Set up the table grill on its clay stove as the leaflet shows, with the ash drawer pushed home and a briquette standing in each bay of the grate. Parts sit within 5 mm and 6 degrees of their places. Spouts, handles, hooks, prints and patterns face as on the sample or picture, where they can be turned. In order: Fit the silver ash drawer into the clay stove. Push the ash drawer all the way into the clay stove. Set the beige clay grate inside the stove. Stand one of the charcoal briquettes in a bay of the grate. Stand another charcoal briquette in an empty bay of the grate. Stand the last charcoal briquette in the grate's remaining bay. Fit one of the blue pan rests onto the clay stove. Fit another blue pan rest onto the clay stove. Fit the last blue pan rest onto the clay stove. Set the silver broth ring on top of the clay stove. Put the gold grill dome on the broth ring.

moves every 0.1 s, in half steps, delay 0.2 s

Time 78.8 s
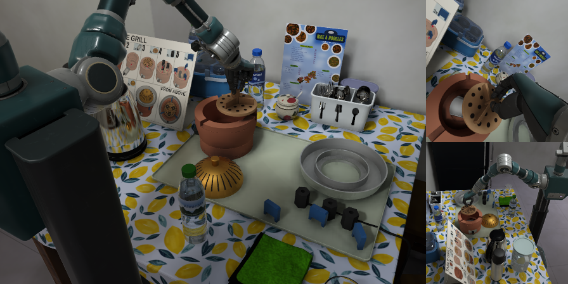C537 R510656520500600500553500585007t516536623i523556624m505560625r490543556l478542550e448545485

R488514499t498522491i499493497
R498514498502502502500
R500510498t499521492i499496499m498486494
R500504498500500500500t500520492i499497499m497487494
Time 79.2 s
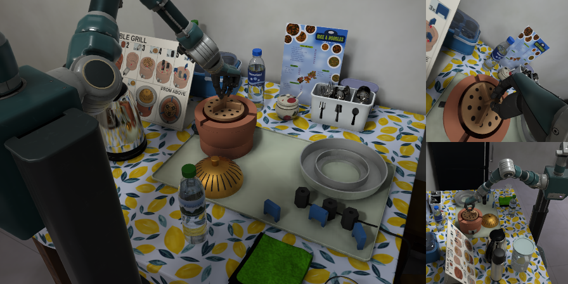C537 R502661522500600499564500577007t515536624i523554624m508561625r490543556l478542550e439548488

Rt500519493i499498499m497486493
Rt501517494m498485493
Rm500484492
Rm500484492
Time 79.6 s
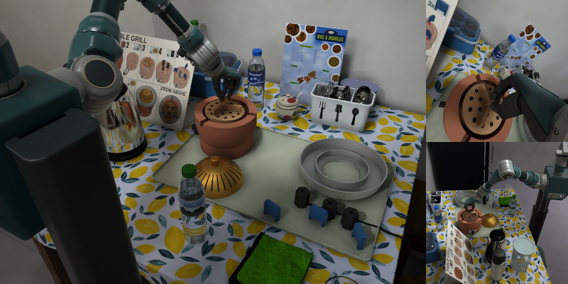C537 R502663522499600500564501577007t514536623i523554624m506561626r490543556l478542550e440549489

hold
Rt500518493
hold
hold
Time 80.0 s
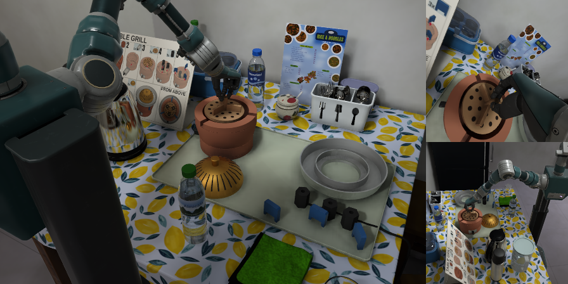C537 R502662522499600500564501577007t515536624i523555624m507561626r490543556l478542550e440549489

hold
R500498496
R503498494t500519493m499483491
R505498494
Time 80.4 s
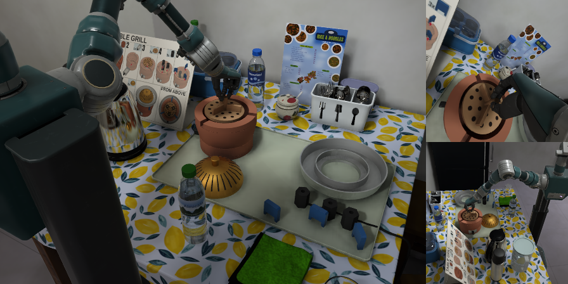C537 R502662522499600500564501577007t515536624i523555624m506561626r490543556l478542550e440549489

hold
hold
hold
R500500496502504498500
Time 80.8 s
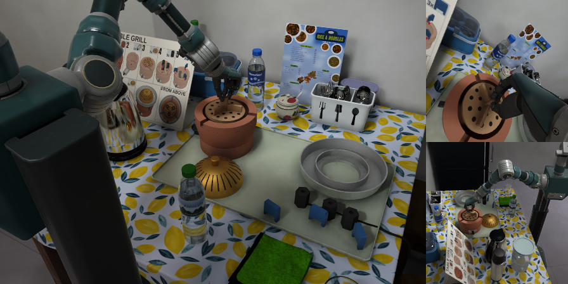C537 R502663522499600500564501577007t515535624i523555624m507561625r490543556l478542550e440549489

R502506496502506498500
R502522496500506496500e501528514
R502538496500508496500e510536517
R502554496e522544518
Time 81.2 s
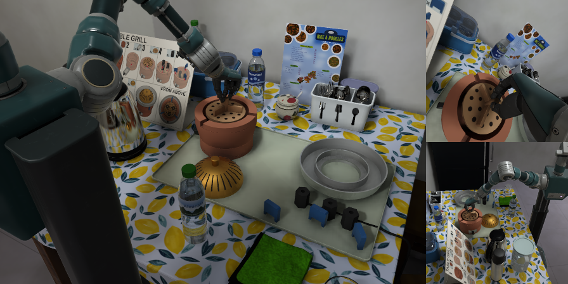C537 R503664522501600500566499575007t515535624i523555624m507561625r490543556l478542550e439551490

R502560496e535544515
R502552496e537538512
R500540496t500514495i500498500m498487494e531528507
R498524498502500500500t500505499i500499500m499495498e526516502
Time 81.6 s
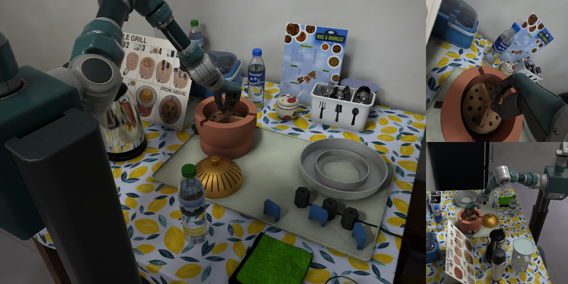C537 R503676522502600500568499573007t515535624i523555624m507561625r490543556l478542550e442559493

R498510498t500499500i500501500m500501500e518508500
Rt500499500i500502500e514506499
Rt500498500i500503500m501502500
Rt500498500i500503500m501502500
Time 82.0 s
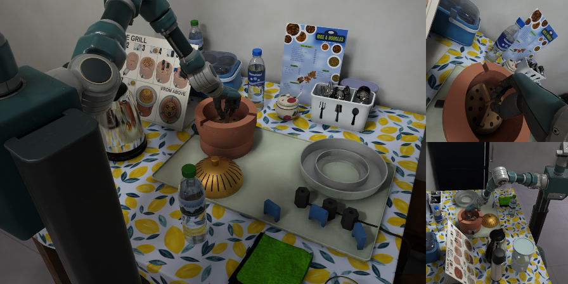C537 R503680522502600501568498573010t515534624i523555624m507562626r490543556l478542550e446562494

Rt500494500i500507501m500506500r500499501l500499501
Rt500492500i500511501r500499502l501497503
Rt500494500m499503500r500498506l500499504
R498498496t500497500i500505501r500499504l501498504
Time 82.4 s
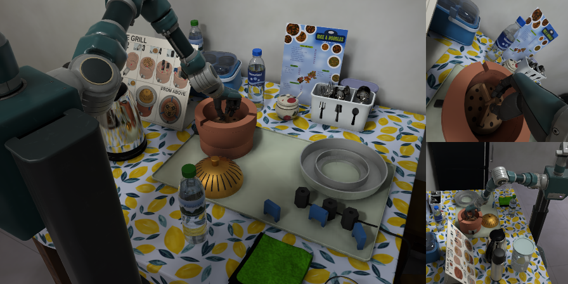C537 R503681522502600501568498573018t515530624i523560624m507566625r490542556l478541551e447563494

Rr500499503l501499505
R500492498r500498503l501499504
R500482498t500501500r500498503l500500503
R503468494r500499503l500500502
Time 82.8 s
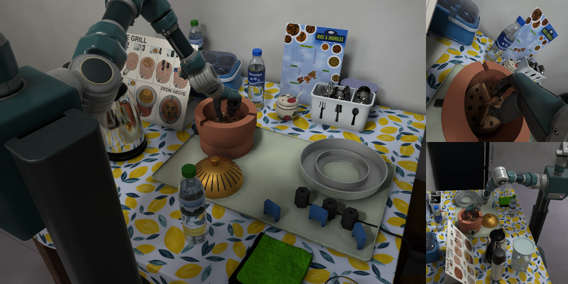C537 R503681522502600501568498573027t515525624i523568625m507568625r490541561l479539556e447563494

R505456486500498500500t500498500i500503500m500503500
R517450471500494500500t500491500i500509500m500509500
R532452455500488500500t500490500i500510500m500510500r500501501l500500501
R551464432500484500500m500507500r500501501
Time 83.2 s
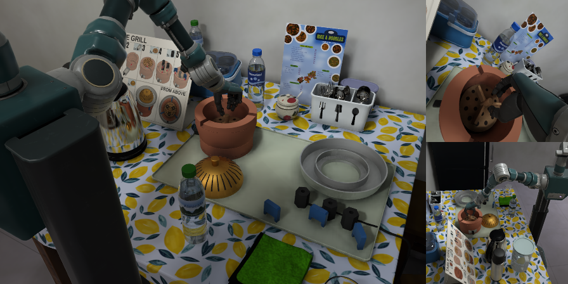C537 R504673521502600501567498574029t515525624i523569626m507569625r490539564l479539559e447557492

R562480414500480500500r500501501
R566496402500478502500
R568506400498478502500
R568516400498480500500
